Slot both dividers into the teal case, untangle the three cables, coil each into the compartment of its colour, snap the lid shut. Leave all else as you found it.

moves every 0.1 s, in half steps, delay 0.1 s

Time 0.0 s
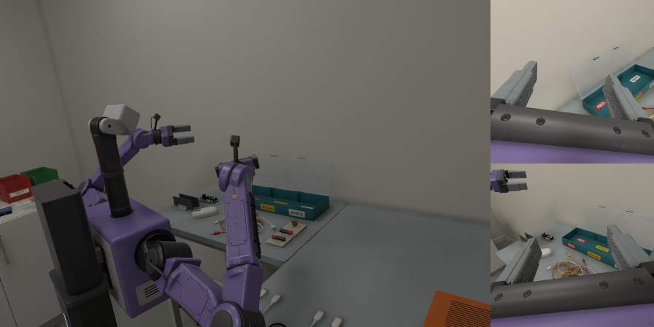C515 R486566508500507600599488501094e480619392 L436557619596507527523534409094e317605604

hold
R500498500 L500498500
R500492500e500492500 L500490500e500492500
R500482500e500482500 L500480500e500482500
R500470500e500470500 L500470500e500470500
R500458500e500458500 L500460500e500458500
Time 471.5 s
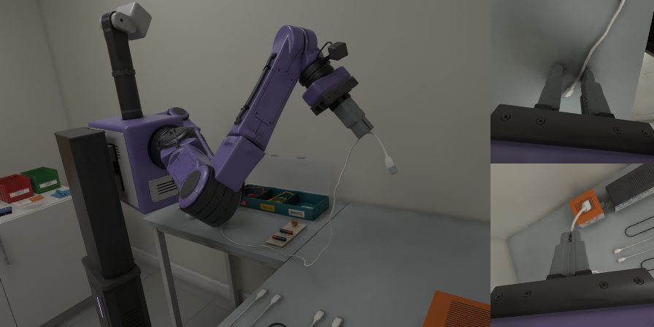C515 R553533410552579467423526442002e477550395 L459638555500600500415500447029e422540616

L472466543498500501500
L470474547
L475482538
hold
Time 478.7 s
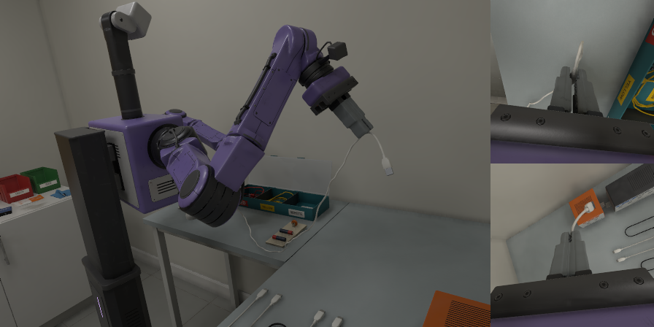C515 R553533410552579467423526442002e476550395 L477621560500600500565500576010e420541617

L501584504500502500500
L489576498500510500500
L483562493500512500500
L484540495500512500500
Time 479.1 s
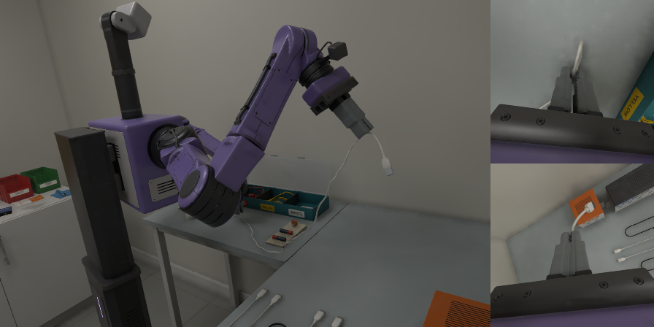C515 R553533410552579467423526442002e476550395 L478633561500600500566500575010e421548616

hold
hold
hold
hold
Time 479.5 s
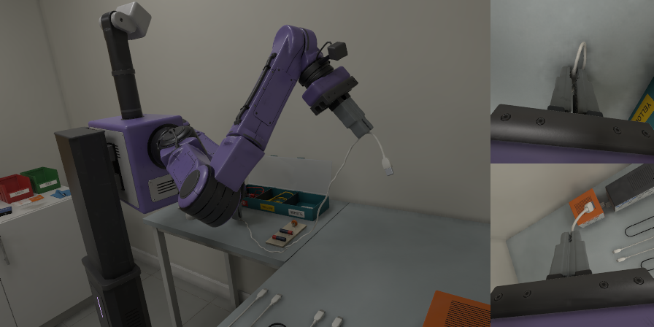C515 R553533410552579467423526442002e476550395 L476637560500600500569500572010e421551615

hold
L498494497489494508500
L495488496480488517500
L494484495472480526500
L494482495468474531500
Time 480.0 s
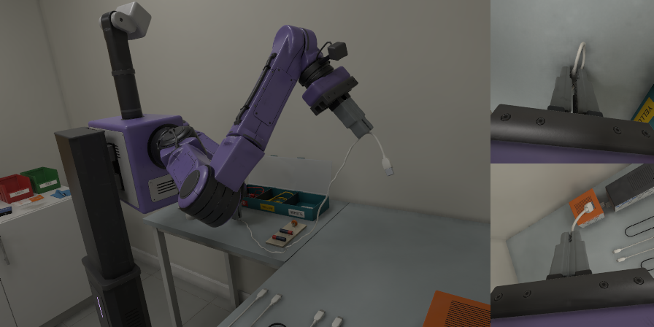C515 R553533410552579467423526442002e476550395 L476636560495600494566507575010e421551616

L494484495466468532500
L495488496466464532500
L499494498468462531500
L500500500471460531500
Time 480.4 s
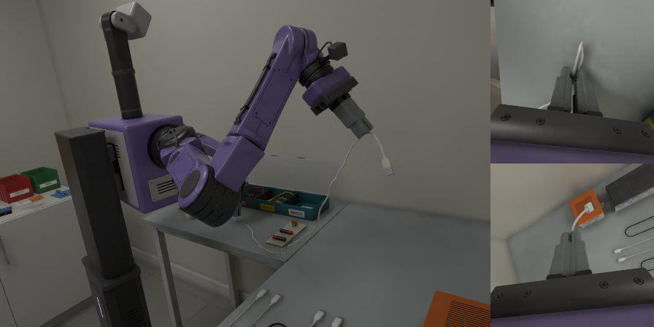C515 R553533410552579467423526442002e476550395 L475634559481595475550531581010e419555617

L502506503474458529500
L504510502478458528500
L505516504489460525500
L506516505496464522500
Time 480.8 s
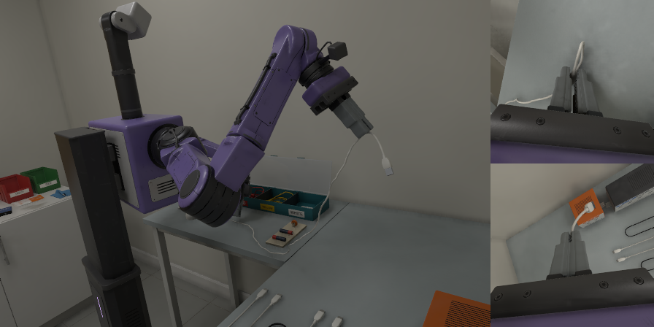C515 R553533410552579467423526442002e476550395 L475635559474587458525548584010e417560616

hold
L502506503503486508500
hold
hold
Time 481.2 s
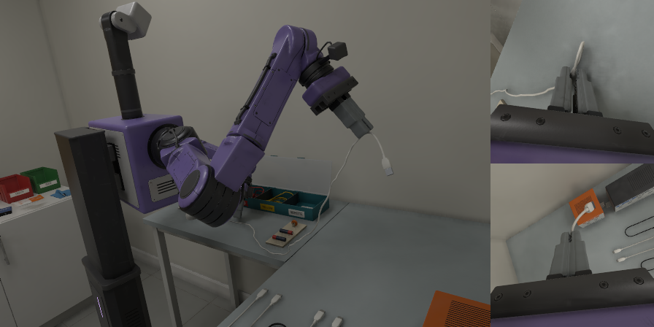C515 R553533410552579467423526442002e476550395 L476636560473585454510550586010e417562615

hold
hold
L504504505503502498500
L505510511506504495500
L510512517513510488500
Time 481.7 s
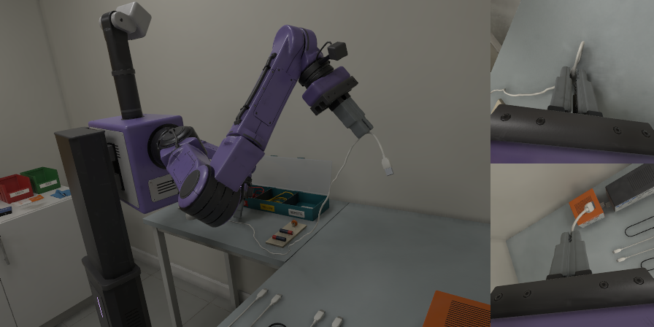C515 R553533410552579467423526442002e476550395 L476637560473585455510549587010e417562615

L514510522520520480500
L516508523527532473500
L518508524533540466500
L515508521536546464500
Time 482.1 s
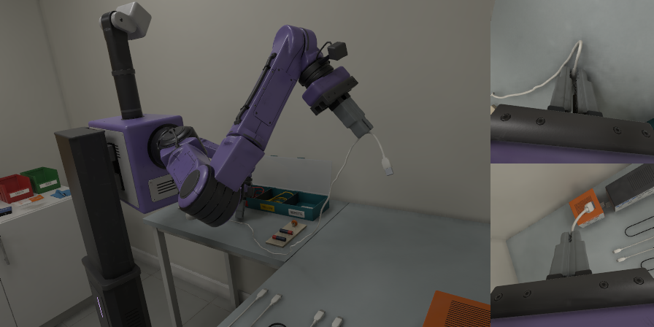C515 R553533410552579466423526442002e476550395 L478638563478592467524537590010e418560615

L516508518537548463500
L512508513536548464500
L509508509534546468500
L505504504524534478500
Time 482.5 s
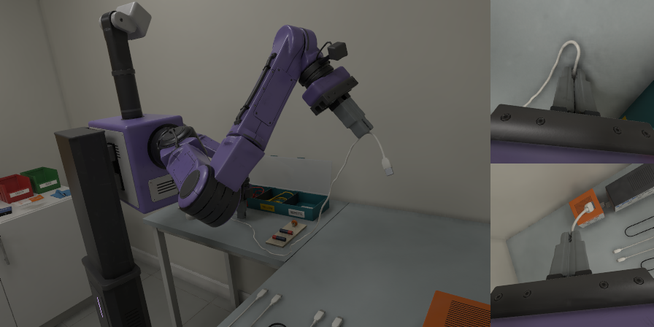C515 R553533410552579467423526442002e476550395 L481640566492599490551513585006e420555616

hold
hold
hold
L498500501502500499500
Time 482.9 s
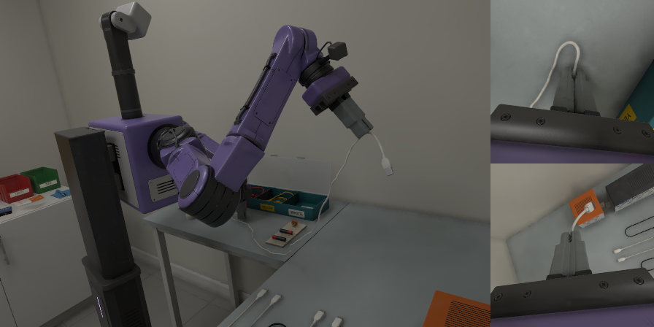C515 R553533410552579467423526442002e476550395 L481640566498600498561502579006e421553615

hold
hold
hold
R497514502502500503500 L496500498502544499500
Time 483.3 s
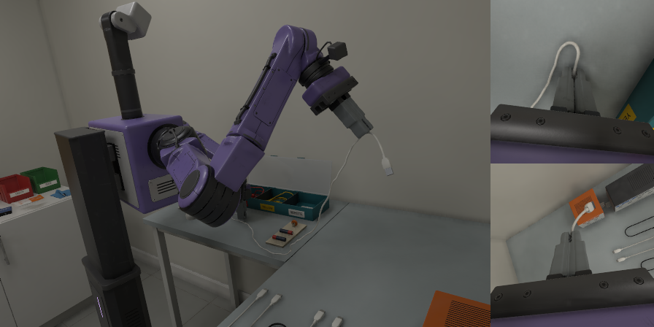C515 R553533410552579467423526442002e476550395 L481640566499600499561502579006e421552615

R495528506504500505500e488508497 L494500495500588497500
R493540510505500506500e478508494 L491500491500624497500
R493544510506500505500e475508493 L490500490500640497500
R492544513506498505500e476508495 L487500489502644499500
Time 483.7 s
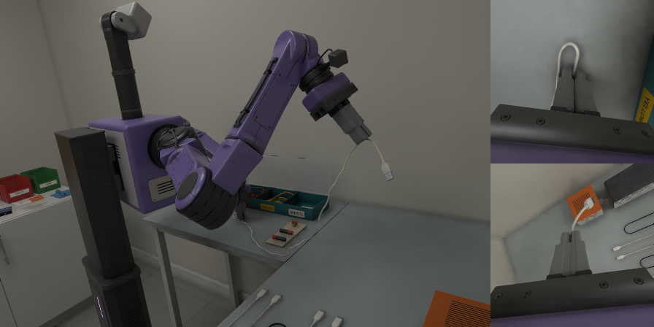C515 R552537411550580468422525442002e475551395 L480640565500600499589501546006e422550615

R492546513506498505500e474510494 L487500489502646499500
R492546513505498506500e480512497 L487500489500646500500
R491546511505500506500 L487500489500648500500
R491546511505500506500 L489500488500648500500
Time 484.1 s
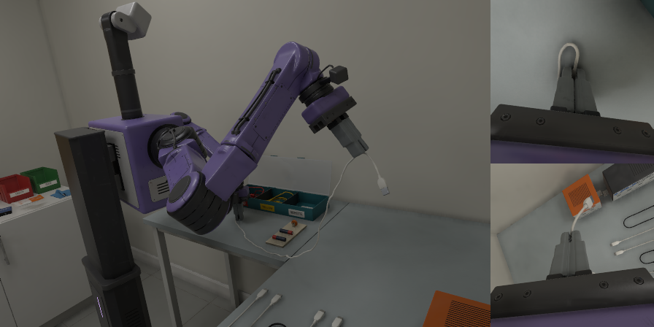C515 R551544413548583470422525442002e471552394 L478640564500600500595500470006e424545614

R491546511506500505500 L489500488500648500500
R491546511506500508500 L489500488500648500500
R492544513506500508500 L489500488500648500500
R492544513506500508500 L487500489500648500500
